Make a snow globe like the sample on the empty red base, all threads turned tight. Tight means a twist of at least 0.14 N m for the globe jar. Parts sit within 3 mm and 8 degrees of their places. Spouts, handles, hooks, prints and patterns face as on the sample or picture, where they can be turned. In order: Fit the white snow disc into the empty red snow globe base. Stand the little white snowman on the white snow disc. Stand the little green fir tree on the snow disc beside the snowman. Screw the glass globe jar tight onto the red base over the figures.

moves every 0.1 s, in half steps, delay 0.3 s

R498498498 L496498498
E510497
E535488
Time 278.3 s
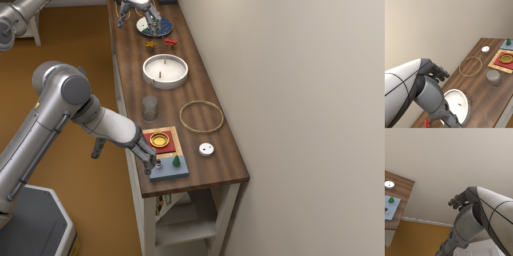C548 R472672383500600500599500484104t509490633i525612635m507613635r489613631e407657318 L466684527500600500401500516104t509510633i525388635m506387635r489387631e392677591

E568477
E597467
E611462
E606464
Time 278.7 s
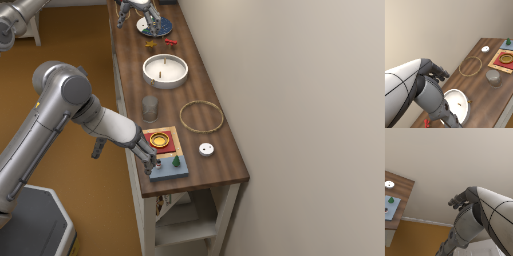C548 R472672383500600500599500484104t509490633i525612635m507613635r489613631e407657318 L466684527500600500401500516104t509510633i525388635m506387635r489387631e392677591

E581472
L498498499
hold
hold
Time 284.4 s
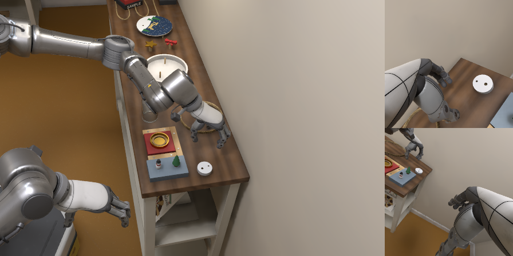C548 R459698360500600500598500519104t509490633i525612635m507613635r489613631e376674295 L528735450500600500401500511061t512487634i526411636m507410635r489456571e449706521

L493500449
L494500464
L495502476
L497502489
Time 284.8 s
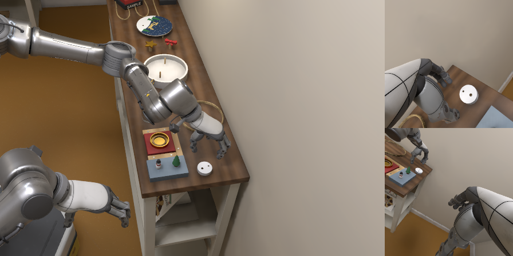C548 R459699360500600500598500519104t509490633i525612635m507613635r489613631e377674295 L527735437499600501401499511061t512487634i526411636m507410635r489456571e451705510

hold
hold
L496518502
L496538502
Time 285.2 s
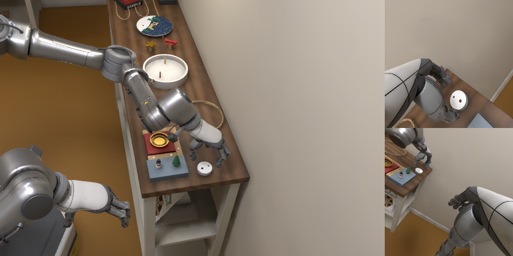C548 R459698360500600500598500519104t509490633i525612635m507613635r489613631e377674295 L527735433500600501401500511061t512487634i526411636m507410635r489456571e451706507

L498540503
L499530502e496510500
L499516502
hold
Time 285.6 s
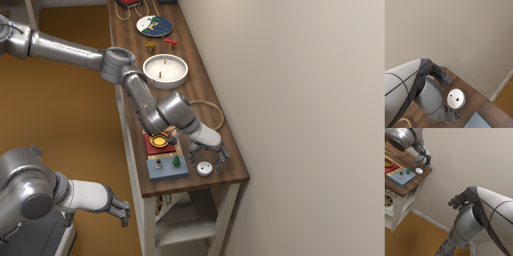C548 R458698360500600500598500519104t509490633i525612635m507613635r489613631e376674295 L527741433500600500401499511061t512487634i526411636m507410635r489456571e450709507

hold
hold
Lt500497500i500503500m500504500
Lt501494500i500507500m500507500
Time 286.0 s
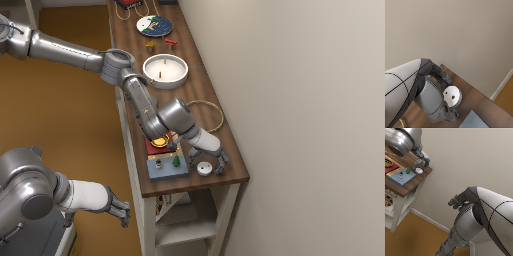C548 R459699360500600500598500519104t509490633i525612635m507613635r489613631e376673295 L527744433500600500401500511061t512487634i526411636m507410635r489456571e450709508

Lt502491500i500510500m500510500
Lt500496500i500502500m500502500
Lt501490499i499504500m500505499r500500498
Lt500500499i500502500m500502500r500500501
Lt500501500i500501500m500501500
Lt500494499i500504499m500504499r500501500
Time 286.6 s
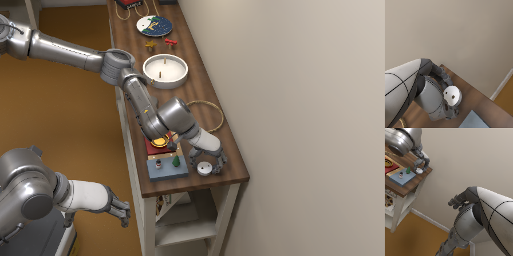C548 R459698360500600500598500519104t509490633i525612635m507613635r489613631e376673295 L527744433500600500401500511046t514480634i526418636m507418635r489456571e450709508

Lt501484497i499507498m500507498r500500497
Lt502478495i499511498m500510497
L496490502498502499500t501480495r500500497
L496476502498506499500t501480496i499511498m500511497r500500497
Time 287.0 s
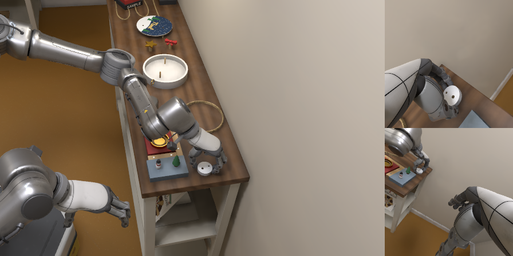C548 R459698360500600500598500519104t509490633i525612635m507613635r489613631e376673295 L527744433500600500401500511042t514478634i525420635m507420635r489457571e450709508

L495462504500518500500t501481496r500500497
L493450508500534500500t501483496i499510498m499510497r500500497
L486444512500550500500t501484497i499508499m499508498r500499497
L475444518500564500500t500487498i499506499m500506499r500499497
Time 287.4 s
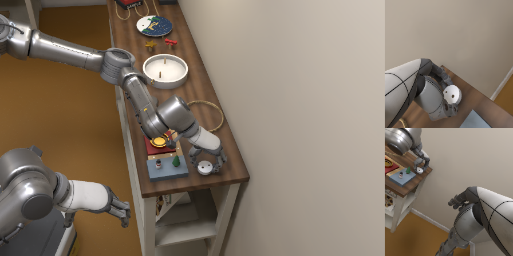C548 R459698360500600500598500519104t509490633i525612635m507613635r489613631e376673295 L526740433500600500402500517040t514477634i526421635m507421635r489456566e451708510

L465450523499572502500t500489498r500499497
L458462528499578502500t500490498i499505499m500505499
L456472532499580502500t500491499r500499498
L453480532499580502500t500492499i500504500m500504499
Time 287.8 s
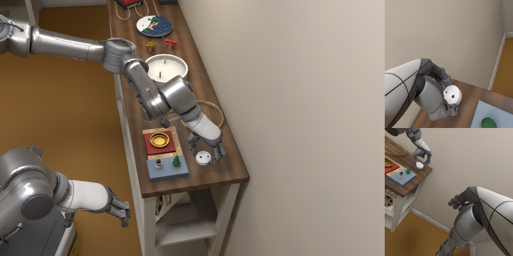C548 R459698360500600500598500519104t509490633i525612635m507613635r489613631e376673295 L523730436500600501415500553040t514477634i526421635m507421635r489455563e451701521

L453488532499580502500t500492499r500498499
L453494532499580502500t500492499
L453498532499578502500t500493499i499503499m500503499
L450500533500580504500t500494499i499502499m500502499r500500501
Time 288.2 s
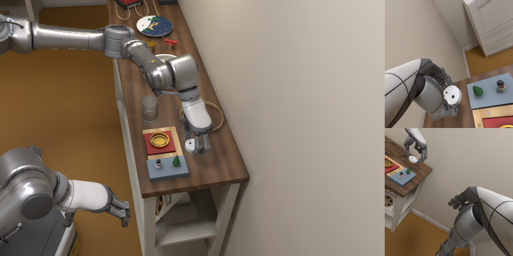C548 R459698360500600500598500519104t509490633i525612635m507613635r489613631e376673295 L513724442501600501460500592041t514478634i526421635m507421635r489454561e449697530

L447502534501580503500t500495499r500501502
L445506535501580503500t500494499
L446514536501574503500t500490498i500505499m500505499
L450522533501564503500t500486497i499507499m500507498
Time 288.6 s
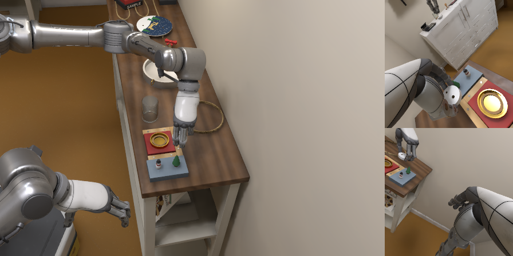C548 R459698360500600500598500519104t509490633i525612635m507613635r489613631e376673295 L503724449501600500518500598042t514478634i526421635m507420635r489453561e449695531

L461528526501550503500t500485497r500500499
L477532514501534503500t500485497i499508499m500508498
L489528507502518501500t500486498r500499498
Lt500487498i499507499m500507499
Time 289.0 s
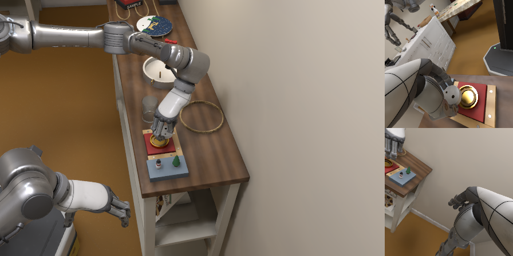C548 R459698360500600500598500519104t509490633i525612635m507613635r489613631e376673295 L492728456501600499565500576040t514477634i526421635m507420635r489454562e449697530

L496502502502502501500t500487498i499506499
Lt500489498i499505499m500505499
L497498501t500492498i499503499m500503499
Lt500494499r500501501
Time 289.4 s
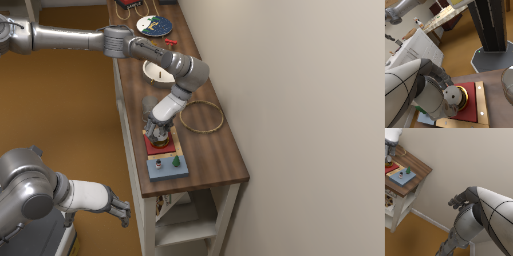C548 R459698360500600500598500519104t509490633i525612635m507613635r489613631e376673295 L491732457500600500573500568040t514478634i526422635m507421635r489453560e449699529

Lt500495500i500502500m500502500r500501502
L497498501t500492499i500504500m500504499
Lt500487498i500506500m499506499
Lt500488498r500500499
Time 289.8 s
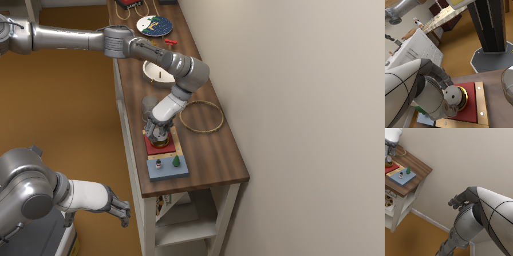C548 R459698360500600500598500519104t509490633i525612635m507613635r489613631e376673295 L490733457500600500573500568041t514478634i525421635m507421635r489454561e449699528

Lt500491498i499504499m500504499
Lt500494499i499503499m500503499
L497500501t499496499i499502499m500502499r500500501
L497510501500496500500t499497500i500501500m500501500r500501503e500500500
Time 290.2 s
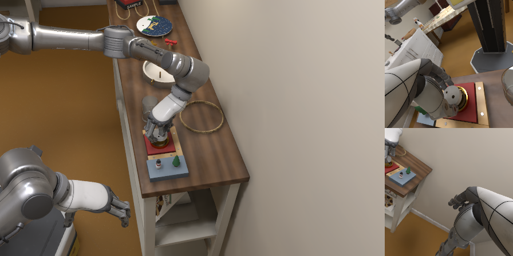C548 R459698360500600500598500519104t509490633i525612635m507613635r489613631e376673295 L490732457500600500573500568041t514478634i526421636m506421635r489454562e449699528

L497518501500494500500t500495499i500502499m500502499
L496518502t500491499i500504500m500504499
L496514502t500490498r500499499
Lt500489498i499505499m500505499r500499498
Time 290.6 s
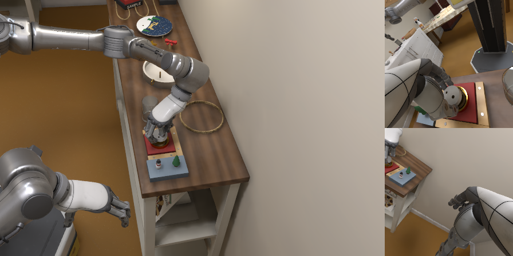C548 R459698360500600500598500519104t509490633i525612635m507613635r489613631e376673295 L490735457500600500572500570042t514479634i526421635m507420635r489455563e449699529

L499500502t500490498i499505499r500499497
Lt500492499i499504499m500504499
Lt499493499
Lt500495499i499503499m500503499
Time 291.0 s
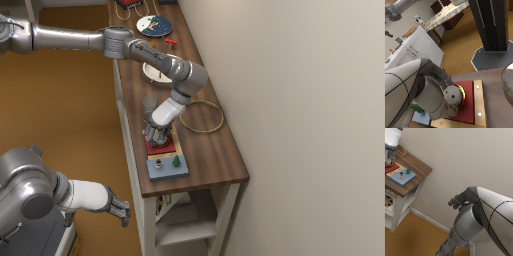C548 R459698360500600500598500519104t509490633i525612635m507613635r489613631e376673295 L490737457500600500572500570041t514477634i526421635m507420635r489454562e448700530

Lt500498500i500501500m500501500
Lt500499500i500499500m500499500r500500501
Lt500500499
Lt500501500i500499500m500499500
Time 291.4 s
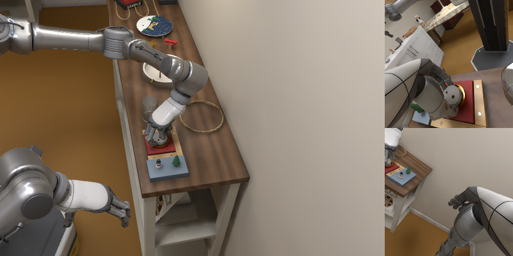C548 R459698360500600500598500519104t509490633i525612635m507613635r489613631e376673295 L490737457500600500572500570041t514478634i526421635m507421635r489454561e448700530

L497500501i500499500m500499500
Lt500503500i500497500m500497500
hold
Lm500497500
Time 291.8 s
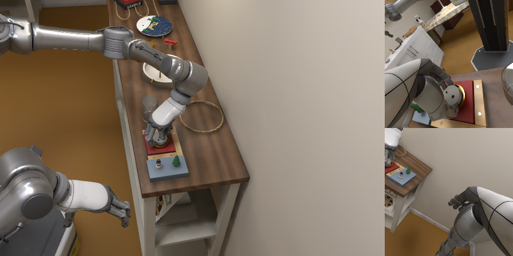C548 R459698360500600500598500519104t509490633i525612635m507613635r489613631e376673295 L490737457500600500572500570044t514480634i526419635m507419635r489454562e448701529

Lm500498500
L497496501m500498500
L497482501
L496468500r500501502
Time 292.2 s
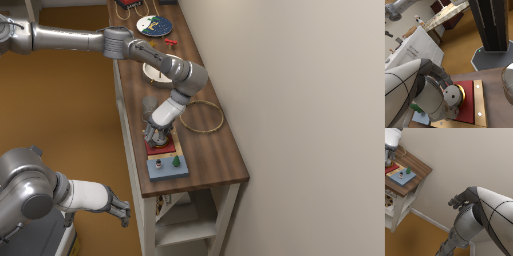C548 R459698360500600500598500519104t509490633i525612635m507613635r489613631e376673295 L490737457500600500572500570049t513482634i526417635m507416635r489454562e448701529

L496476500m500501500r500502505
Lr500502507
Lr500501506
Lr500501505
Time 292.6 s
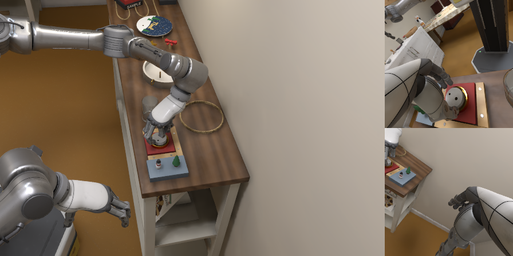C548 R458698360500600500598500519104t509490633i525612635m507613635r489613631e376673295 L490733456500600500572500570050t513482634i526417635m507415635r489455564e449699529

Lt500499500i500502500m500501500
Lt501495500i500505500m500505500
Lt501492500i500509500m500508500
Lt502490501i500510500m500510500
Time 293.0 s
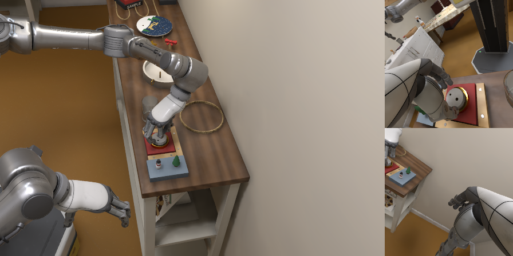C548 R459698360500600500598500519104t509490633i525612635m507613635r489613631e376673295 L490733456500600500572500570049t513482634i526417635m507416635r489457571e449699529

Lt501491501i500505500m500505500
Lt500498500i500505500m500505500
Lt501497500m500504500
Lt500497499m500502500
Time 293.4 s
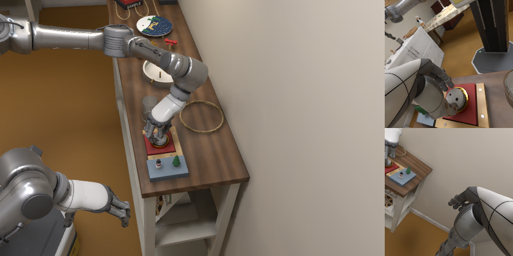C548 R459698360500600500598500519104t509490633i525612635m507613635r489613631e376673295 L490733456500600500572500570030t515472634i526427635m507426635r489457571e449699529

Lt501489498i499504499m500504499r500499498
Lt500499500i500501500m500501500r500500501
Lt500496499i499503499m500503499r500499500
L497504501t499504501i500498500m500499500r500500501
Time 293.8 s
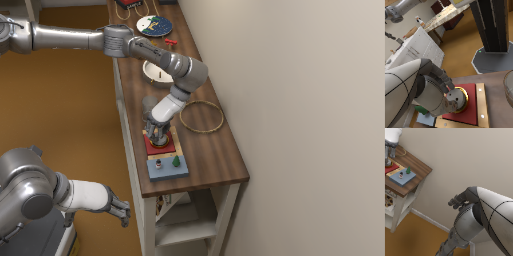C548 R459698360500600500598500519104t509490633i525612635m507613635r489613631e376673295 L490733456500600500572500570022t516468634i526430635m507429635r489457571e449699529

L497510501m500499501
L499514502
L499514502
L498518503
